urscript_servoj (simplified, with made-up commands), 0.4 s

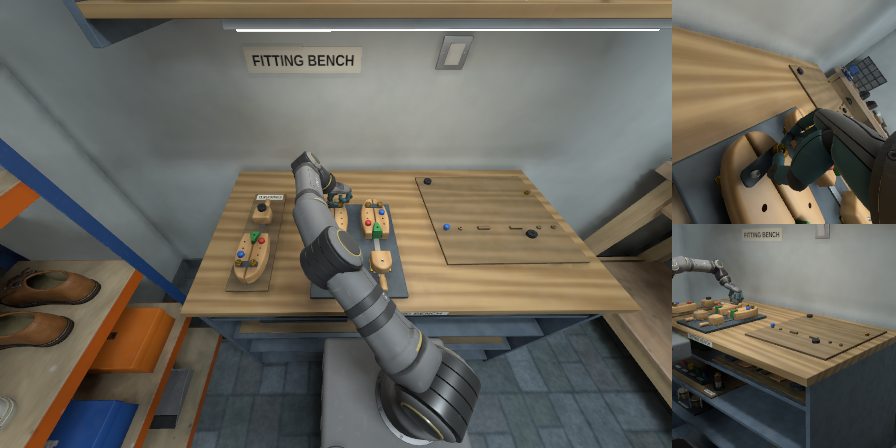R joints -50 62 -52 55 8 76 88, 584 145 61, 0 0 -100, 33 -94 0, 6, tips 14 25 91, 15 50 92, 6 37 53. Torso joints 473. Base. Head 0 49. Camera 18 159 622, 65 0 -76, 0 -100 0
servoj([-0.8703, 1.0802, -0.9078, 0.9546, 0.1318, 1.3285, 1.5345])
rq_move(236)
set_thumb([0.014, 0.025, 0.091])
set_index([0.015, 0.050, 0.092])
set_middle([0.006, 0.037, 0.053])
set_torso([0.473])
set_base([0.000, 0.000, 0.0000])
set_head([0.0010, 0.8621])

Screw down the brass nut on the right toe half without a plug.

servoj([-0.9583, 0.7643, -0.8042, 1.4478, 0.0147, 0.7014, 0.9576])
rq_move(224)
set_thumb([0.014, 0.022, 0.091])
set_index([0.015, 0.053, 0.092])
set_base([0.000, 0.000, -0.0001])
